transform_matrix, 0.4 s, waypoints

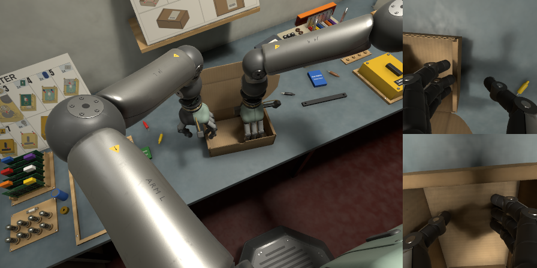R 568 -24 25, -1 0 -100, -98 21 1, 61, tips 0 -38 146, 23 40 148, 0 40 148, -23 39 148. L 588 164 94, -2 0 -100, 22 98 0, 44, tips 0 31 145, 23 -38 148, 0 -30 147, -23 -37 149. Base. Camera 179 243 763, 51 -11 -85, -38 -92 -11
right matrix: -0.209 -0.978 -0.008 0.568 -0.978 0.209 -0.004 -0.024 0.005 0.007 -1.000 0.025; gripper: 0.061; thumb: 0.000 -0.038 0.146; index: 0.023 0.040 0.148; middle: 0.000 0.040 0.148; ring: -0.023 0.039 0.148
left matrix: -0.976 0.216 -0.016 0.588 0.216 0.976 -0.001 0.164 0.016 -0.004 -1.000 0.094; gripper: 0.044; thumb: 0.000 0.031 0.145; index: 0.023 -0.038 0.148; middle: 0.000 -0.030 0.147; ring: -0.023 -0.037 0.149
base: 0.000 0.000 0.000

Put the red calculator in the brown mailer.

right matrix: -0.162 -0.987 0.017 0.548 -0.987 0.162 -0.004 -0.033 0.001 -0.018 -1.000 0.100; gripper: 0.070; thumb: 0.000 -0.045 0.145; index: 0.023 0.043 0.147; middle: 0.000 0.044 0.147; ring: -0.023 0.043 0.147
left matrix: -0.872 0.489 0.040 0.577 0.490 0.872 0.019 0.224 -0.026 0.036 -0.999 0.134; gripper: 0.079; thumb: 0.000 0.051 0.145; index: 0.023 -0.050 0.147; middle: 0.000 -0.049 0.147; ring: -0.023 -0.050 0.146
